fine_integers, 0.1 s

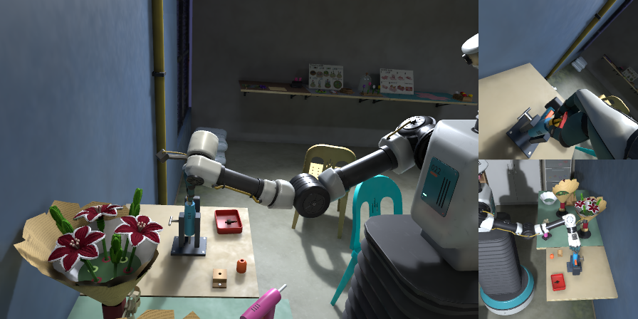R 629 -295 196, 0 0 -100, 18 -98 0, 7, tips 17 31 124, 15 61 126, 7 45 64, -10 41 57, -22 41 52. Base. Camera 602 583 697, -12 -91 -39, -99 10 7
62870,-29467,19634,31278,2884,8,662,1707,3142,12423,1542,6142,12600,666,4467,6377,-994,4129,5700,-2157,4108,5170,0,0,0

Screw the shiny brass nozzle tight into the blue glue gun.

62766,-29522,19645,30990,5195,-4,1117,1607,2742,12423,1442,6642,12600,662,4487,6421,-915,4054,5784,-2149,4028,5255,-2,-2,3
